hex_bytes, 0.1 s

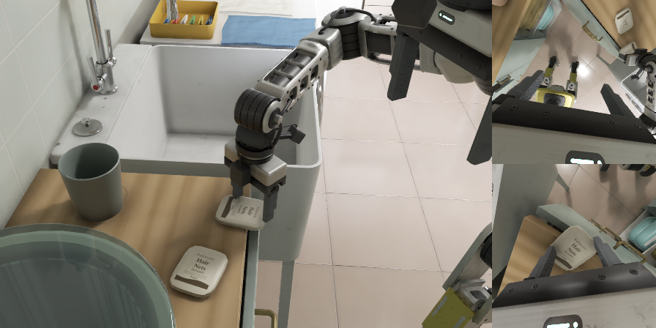R 20 641 671, -1 100 3, 68 3 -73, 72. L 193 271 410, 0 100 0, -41 0 91, 110. Camera 668, 1 63 78, 100 -1 0

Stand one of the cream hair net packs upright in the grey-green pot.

8258297E48B28537C2745800801800800800800000
